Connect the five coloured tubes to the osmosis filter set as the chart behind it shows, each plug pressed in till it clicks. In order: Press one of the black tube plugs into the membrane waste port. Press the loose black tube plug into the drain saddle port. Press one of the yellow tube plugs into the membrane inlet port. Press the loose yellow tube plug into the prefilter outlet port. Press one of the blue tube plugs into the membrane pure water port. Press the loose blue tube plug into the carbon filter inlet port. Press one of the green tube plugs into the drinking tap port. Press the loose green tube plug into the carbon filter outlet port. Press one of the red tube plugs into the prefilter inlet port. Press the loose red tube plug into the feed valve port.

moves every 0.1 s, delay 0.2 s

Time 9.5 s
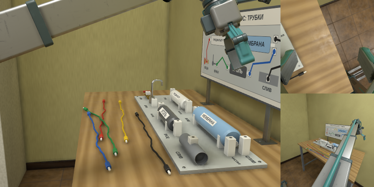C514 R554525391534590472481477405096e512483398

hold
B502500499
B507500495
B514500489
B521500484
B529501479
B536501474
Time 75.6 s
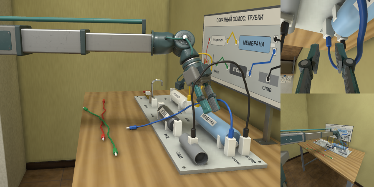C514 R554564453533583455580501560027e511518478

R465488533515487514500
R465491532515486514500
R465494531514486515500
R465497531514487516500
R464501530513487517500
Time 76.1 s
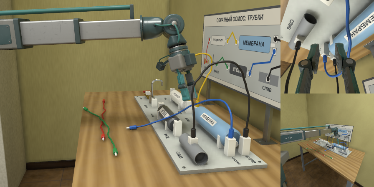C514 R538558468521596482566500575027e501505479

R462507530513488518500
R460513529512488518500
R458522527512489519500
R456530526511489519500
R455535525511489519500
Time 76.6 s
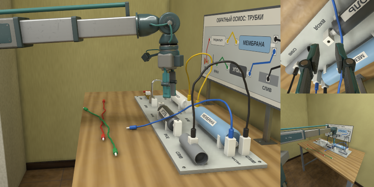C514 R522561480499600500552500586027e498505480

R456535524510489519500
R458533523509489520500
R462531522508488519500
R470530518507489518500
R478528514506490515500
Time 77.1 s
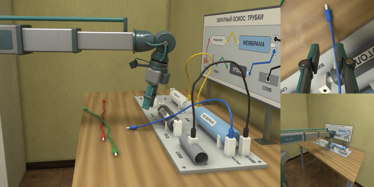C514 R505574490472595511538500593027e496519483

R487520508504493511500
hold
R498504501
hold
hold
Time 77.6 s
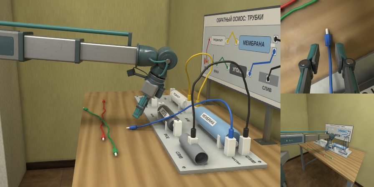C514 R499582493457590513529500596027e498529485

hold
R496510502499498499500
R492520503499496499500
R490527504499496499500
R491527504500496499500
R494523503
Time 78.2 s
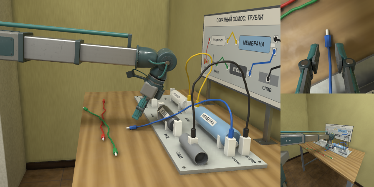C514 R498584494458590512527500596027e497531486

R497518502
R499512500
hold
hold
R500500500500500500473
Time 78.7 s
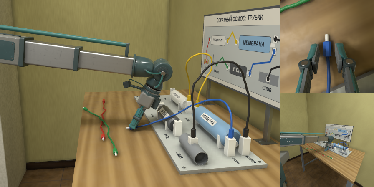C514 R496593495458590510524500597027e495538488

hold
hold
hold
hold
hold
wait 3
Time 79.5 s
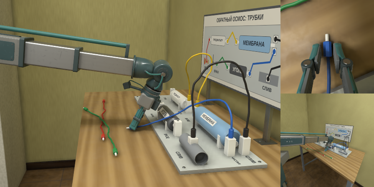C514 R496594495458590510524500597015e495539488

hold
hold
hold
R502486499499500496500
R504472498498501492500
R509460494496501486500
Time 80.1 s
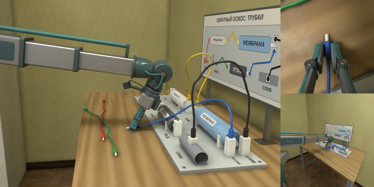C514 R496593494459590510524500597013e495538488

R514458491495502481500
R520462488494502478500
R523468487494502476500
R524476486493502476500
R525481486493502476500
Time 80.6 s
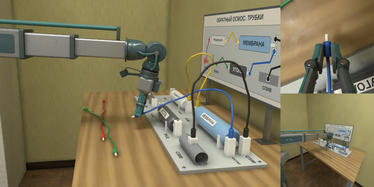C514 R502578491482598505526500597013e487521487

R525486486493503475500
R525488486493503475500
R525490486493502475500
R525491486492502475500
R525493486492502476500
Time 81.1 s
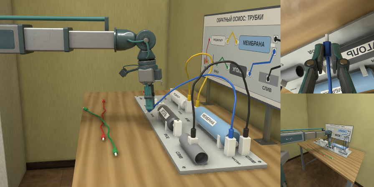C514 R511572486512599496529500596013e480516487

R524493486492502476500
R525493486492502476500
R525493486492502475500
R525494486492503475500
R523496486492503476500
